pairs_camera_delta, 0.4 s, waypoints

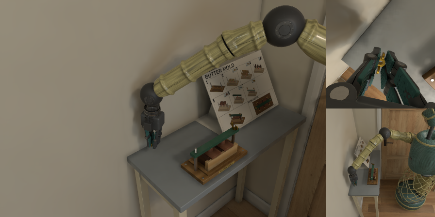R -39 136 1165, 1 81 58, 91 23 -35, 13. Camera 805, -6 -85 -53

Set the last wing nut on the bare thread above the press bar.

position x=+65 y=-31 z=-78 rotation rx=-1.8 ry=-20.7 rz=-15.0 grip=-5
